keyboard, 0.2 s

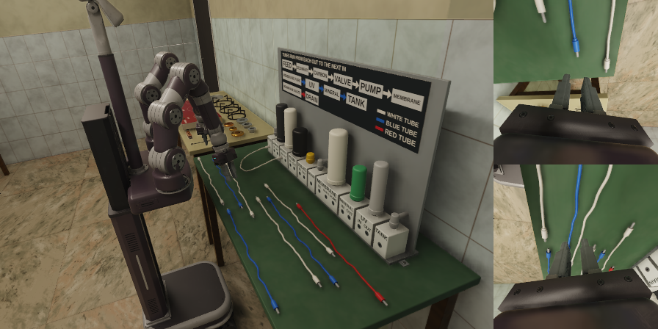R -124 663 1183, 22 95 -20, 76 -4 64, 22. L -261 647 1566, 4 96 28, -100 4 1, 23. Base. Camera 759, -4 46 89, 100 9 0

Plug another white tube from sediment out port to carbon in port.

R> a22 f13 s26 k1 e8 j1 L> a32 f20 w1 q8 j1
